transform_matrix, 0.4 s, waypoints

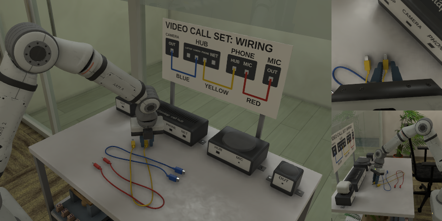R 598 -58 14, 18 22 -96, 78 -63 0, 21. Base. Camera -12 -707 668, 64 58 -50, 68 -73 1
matrix: 0.600 0.779 0.182 0.598 0.747 -0.627 0.222 -0.058 0.287 0.003 -0.958 0.014; gripper: 0.021
base: 0.000 0.000 0.000

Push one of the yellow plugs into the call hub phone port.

matrix: 0.589 0.775 0.228 0.596 0.761 -0.627 0.166 -0.055 0.272 0.076 -0.959 0.054
